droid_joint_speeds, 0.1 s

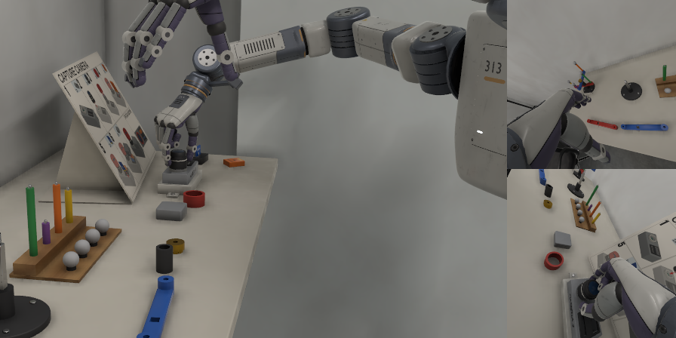R joints 62 100 -79 78 131 -51 -59, 405 -651 73, -1 0 -100, 93 36 -1, 28, tips 15 17 124, 16 77 125, 7 43 74, -10 40 66, -22 39 59. L joints 111 8 -84 73 -106 89 -116, 624 -37 346, 0 0 -100, -100 0 0, 96, tips 15 12 123, 21 -106 124, 4 -106 125, -13 -107 122, -28 -104 102. Torso joints 678. Camera 889 675 447, -43 -86 -27, -90 44 4

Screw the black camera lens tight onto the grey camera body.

[0.16, -0.74, 0.25, -1.19, -0.14, -1.74, -1.77, 0.71, 0.000, 0.000, 0.000, 0.000, 0.000, 0.000, 0.000, 0.000, 0.000, 0.000, 0.000, 0.000, 0.000, 0.000, 0.000, 0.00, 0.01, 0.00, 0.00, 0.00, 0.00, 0.00, 0.00, 0.000, 0.000, 0.000, 0.000, 0.000, 0.000, 0.000, 0.000, 0.000, 0.000, 0.000, 0.000, 0.000, 0.000, 0.000, 0.000]
